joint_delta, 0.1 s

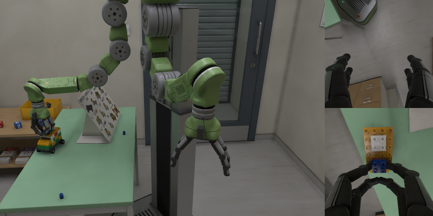R joints 22 -5 35 59 145 108 -13, 453 -350 833, -1 -1 -100, -72 70 0, 24, tips 19 -19 145, 18 21 146, -18 5 141, -18 -5 140. L joints 75 -27 83 62 73 -163 -50, 177 556 1065, 0 0 -100, -65 76 0, 126, tips 18 74 147, 18 -74 147, -18 -74 147, -18 74 147. Torso joints 835. Base. Camera 611 1027 1507, -50 -77 -40, -84 55 0

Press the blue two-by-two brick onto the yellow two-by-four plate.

R503503490494510488503485t500531484i500455474m500474483r500526483 L498497505498500499503500 B500500500
